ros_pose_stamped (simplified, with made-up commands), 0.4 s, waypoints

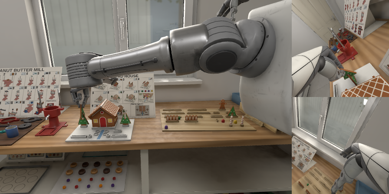R 539 -53 1395, 17 28 -94, 98 4 19, 104, tips 9 -10 133, 25 112 135, 7 113 135, -11 113 131. L 620 690 991, 0 7 -100, -10 -99 -7, 0, tips 17 -40 134, 18 -57 135, 7 -48 68, -11 -47 60. Base. Camera -309 477 1281, 95 -15 -27, -16 -99 -2
right_pose: {position: {x: 0.5389, y: -0.0533, z: 1.3951}, orientation: {x: -0.673, y: -0.721, z: -0.164, w: 0.032}}
right_gripper: {position: 0.1037}
right_thumb: {thumb_x: 0.0088, thumb_y: -0.0100, thumb_z: 0.1331}
right_index: {index_x: 0.0249, index_y: 0.1122, index_z: 0.1349}
right_middle: {middle_x: 0.0065, middle_y: 0.1127, middle_z: 0.1353}
right_ring: {ring_x: -0.0114, ring_y: 0.1131, ring_z: 0.1313}
left_pose: {position: {x: 0.6203, y: 0.6904, z: 0.9910}, orientation: {x: -0.998, y: 0.048, z: 0.002, w: 0.035}}
left_gripper: {position: 0.0000}
left_thumb: {thumb_x: 0.0168, thumb_y: -0.0397, thumb_z: 0.1338}
left_index: {index_x: 0.0177, index_y: -0.0572, index_z: 0.1354}
left_middle: {middle_x: 0.0071, middle_y: -0.0484, middle_z: 0.0676}
left_ring: {ring_x: -0.0108, ring_y: -0.0470, ring_z: 0.0601}
base: {forward: 0.0000, left: 0.0000, turn_left: 0.000}

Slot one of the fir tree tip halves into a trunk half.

right_pose: {position: {x: 0.5388, y: -0.0534, z: 1.3952}, orientation: {x: -0.673, y: -0.721, z: -0.164, w: 0.032}}
left_pose: {position: {x: 0.6203, y: 0.6905, z: 0.9828}, orientation: {x: -0.998, y: 0.049, z: 0.002, w: 0.042}}
left_thumb: {thumb_x: 0.0178, thumb_y: -0.0536, thumb_z: 0.1289}
left_index: {index_x: 0.0198, index_y: -0.0433, index_z: 0.1297}
left_middle: {middle_x: 0.0071, middle_y: -0.0481, middle_z: 0.0683}
base: {forward: 0.0001, left: -0.0002, turn_left: 0.000}
